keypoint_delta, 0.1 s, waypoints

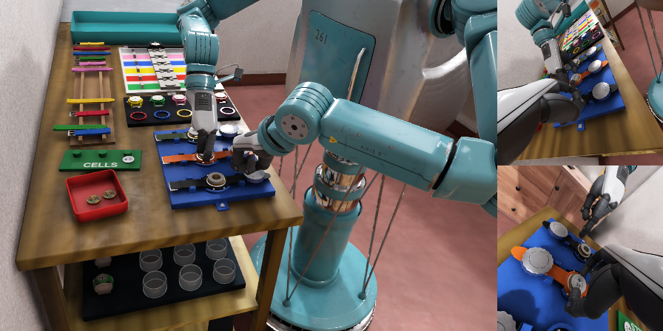R -44 473 702, 0 100 1, 12 1 -99, 16, tips 18 25 107, 17 68 108, 7 45 63. L 49 438 569, 1 100 -1, 66 -2 -75, 0, tips 33 -78 94, 29 -110 121, 5 -40 64. Base. Camera 1297, 6 57 82, 99 -11 0

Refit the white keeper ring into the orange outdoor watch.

R501500500498501502499500493t500498500i500501500m500500500 L502500498498501504498500504t500500500i500501500m500500500 B500500500
